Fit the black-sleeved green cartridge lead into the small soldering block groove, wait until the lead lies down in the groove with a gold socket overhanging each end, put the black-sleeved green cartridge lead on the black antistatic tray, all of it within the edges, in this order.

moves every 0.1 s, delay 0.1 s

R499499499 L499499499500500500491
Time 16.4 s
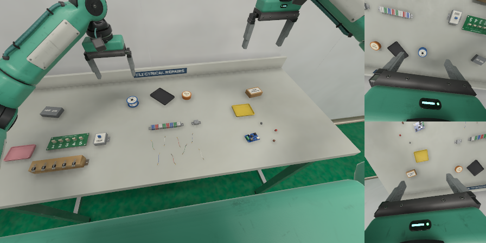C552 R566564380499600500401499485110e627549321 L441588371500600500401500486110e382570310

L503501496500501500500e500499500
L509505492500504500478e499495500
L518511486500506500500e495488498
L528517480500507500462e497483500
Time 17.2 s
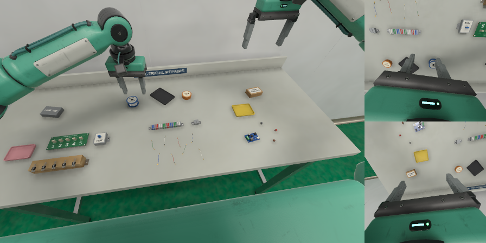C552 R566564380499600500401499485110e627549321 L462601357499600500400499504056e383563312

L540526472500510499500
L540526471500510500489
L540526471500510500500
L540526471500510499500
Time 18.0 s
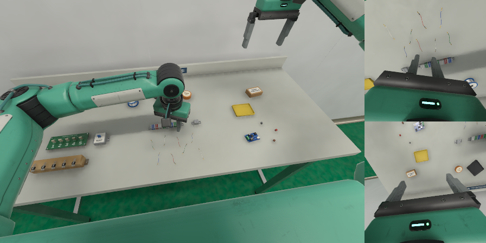C552 R566564380499600500401499485110e627548321 L496624333500600500405500532032e405577321

L519516485500504499497
L512511489
L506506494
hold
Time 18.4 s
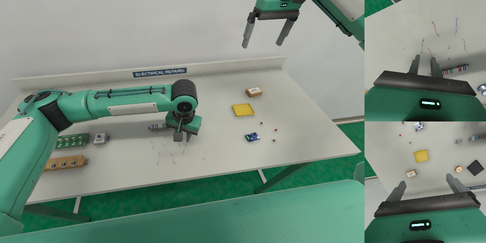C552 R565564380499600500401499485110e626548321 L502630329500600500407500535029e410581321

L500500499
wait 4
L499499498
hold
L499499498
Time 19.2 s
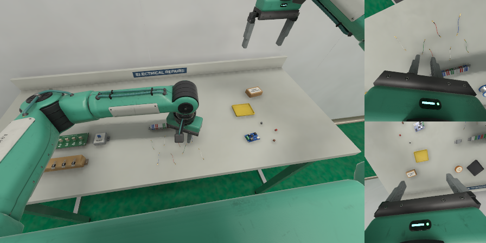C552 R565564380499600500401499485110e626548321 L502630329500600500406500535029e410581321

hold
hold
L499500499500501500496
L501503497500500500500e502499500
L503508496500499500493
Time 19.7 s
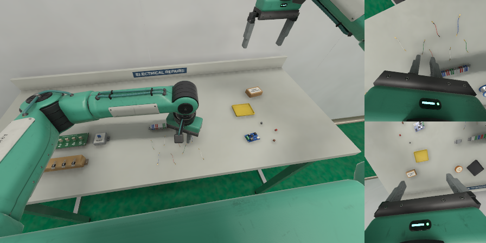C552 R565564380499600500401499485110e626548321 L502631328500600500407500536025e410581321

L504514495
L503517495500499500500
L502514497
L501509498
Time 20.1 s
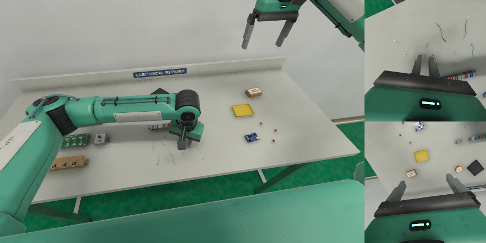C552 R565565380499600500401499485110e626549321 L504639327500600500406500534019e412585321

L500506499
L500504499
L499502499
hold
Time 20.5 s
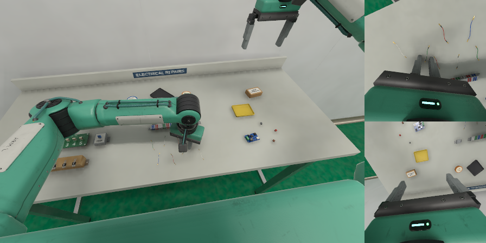C552 R565565380499600500401499485110e627549321 L504640327500600500406500534019e412586320

hold
hold
L499500499
L499502499
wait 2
L499502499500499500481
hold
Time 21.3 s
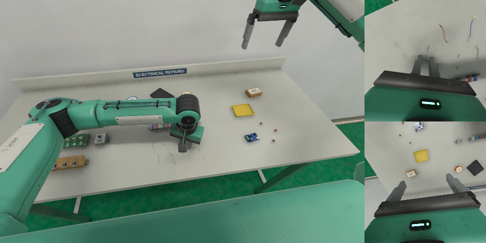C552 R565565381499600500401499485110e627549321 L504640327501600500406501534019e412587320

hold
hold
L499501499
L500499500
L500495502
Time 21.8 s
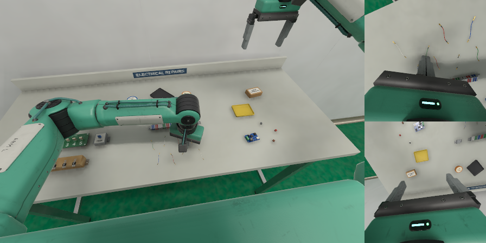C552 R565565381499600500401499485110e627549321 L504640327501600500406501534001e412587320

L501488505500497500500
L503482509501494500500
L506480516501491500500
L509482522500488500500
